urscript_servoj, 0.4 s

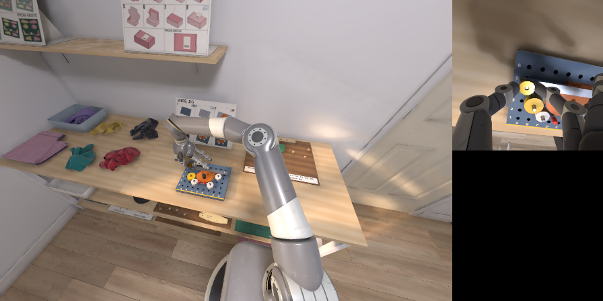R joints -17 65 63 71 -85 93 131, 509 499 73, 0 -4 -100, 15 -99 4, 26, tips 0 -26 176, 30 117 164, 0 23 179, -30 116 164. Torso joints 649. Base. Camera 18 174 759, 67 15 -72, 21 -98 0
servoj([-0.2983, 1.1337, 1.1082, 1.2315, -1.4895, 1.6298, 2.2905])
rq_move(212)
set_thumb([0.000, -0.026, 0.176])
set_index([0.030, 0.117, 0.164])
set_middle([0.000, 0.023, 0.179])
set_ring([-0.030, 0.116, 0.164])
set_torso([0.649])
set_base([0.000, 0.000, 0.0000])

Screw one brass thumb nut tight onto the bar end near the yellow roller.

servoj([-0.2885, 1.1308, 1.1173, 1.2537, -1.5041, 1.6103, 1.7779])
rq_move(196)
set_thumb([0.000, -0.029, 0.176])
set_middle([0.000, 0.029, 0.179])
set_ring([-0.030, 0.117, 0.163])
set_base([0.000, 0.000, 0.0002])
